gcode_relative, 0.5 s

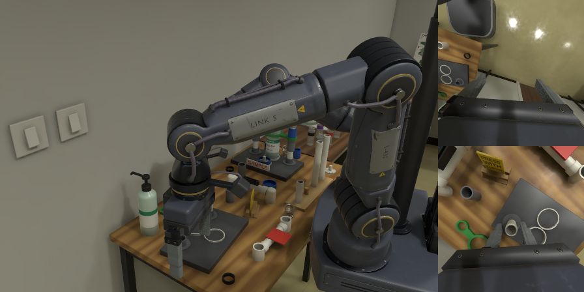R 523 -28 95, -23 -13 -96, -51 86 0, 39. L 349 470 324, 0 0 -100, 0 100 0, 110. Base. Camera 106 974 791, 32 -84 -43, -93 -36 1

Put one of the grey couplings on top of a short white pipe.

T1 G91 G1 X7.6 Y-48.5 Z38.2 A1.1 B-1.7 C0.0 S49.2
